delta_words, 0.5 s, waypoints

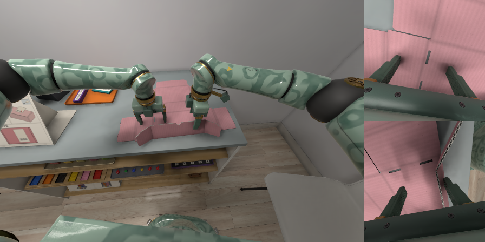R 51 397 328, -9 100 -1, 10 0 -100, 76. L -129 431 344, 0 100 1, 99 0 13, 95. Base. Head 6 52. Camera 446, 0 78 62, 100 0 0

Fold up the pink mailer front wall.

R right 5 down 4 near 59 close 16 L down 8 near 1 tipright 1 open 1 B500500500 E500500
